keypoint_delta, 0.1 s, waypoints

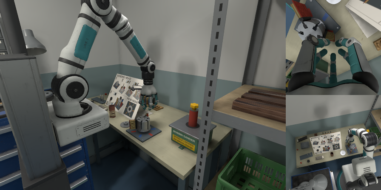R 28 389 894, 0 100 0, 86 0 51, 34, tips 0 -28 146, 22 -8 145, 13 19 145, -15 19 145, -26 -8 146. Base. Camera 526, -1 33 95, 100 2 0

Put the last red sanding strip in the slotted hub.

R565489527487500518509500484t500501501i504499501m502502501r499502500l500500501 B500500500
